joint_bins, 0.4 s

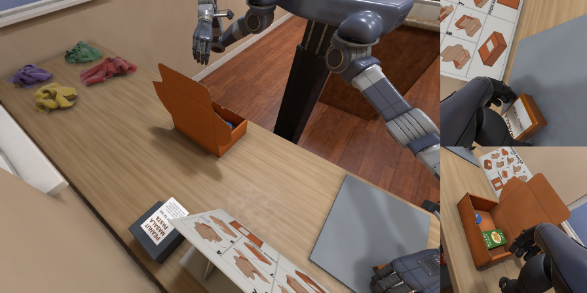R joints 75 58 -42 126 93 -92 -18, 376 -219 200, 29 11 -95, 56 79 26, 42, tips 15 19 124, 21 75 125, 4 75 125, -13 75 121, -27 78 109. L joints 74 75 -52 28 85 -75 -91, 456 701 31, 13 23 -96, -87 48 0, 77, tips 15 0 125, 21 -93 126, 4 -93 125, -13 -94 121, -28 -95 107. Torso joints 533. Base. Camera 812 475 638, -36 -50 -79, -79 61 -2

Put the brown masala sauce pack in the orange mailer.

128 128 128 128 128 128 128 110 128 128 128 128 128 128 128 128 128 128 128 128 128 128 128 128 128 128 128 128 128 128 187 128 126 128 128 131 128 128 132 128 128 132 128 128 138 130 128 128 128 128
